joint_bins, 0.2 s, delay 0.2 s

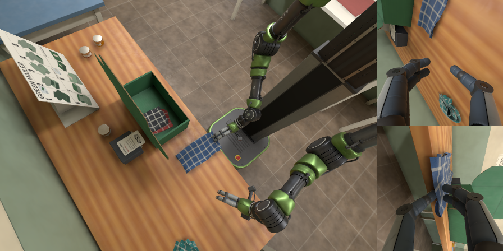R joints -50 -20 82 -43 -48 82, 408 -92 5, 97 -11 -21, 21 -3 98, 9, tips 0 -13 145, 12 12 147, -12 13 147. L joints 0 14 86 2 -99 -62, 598 138 133, 32 -59 -74, -35 66 -67, 39, tips 0 29 146, 12 -27 147, -12 -28 147. Torso joints 717. Base. Camera 765 -52 934, -28 -19 -94, -79 60 12

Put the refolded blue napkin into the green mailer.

128 128 128 128 128 128 1 128 130 128 128 126 128 128 126 128 128 128 128 128 128 128 79 128 128 128 128 128 128 128 128 128 128 128 128 128
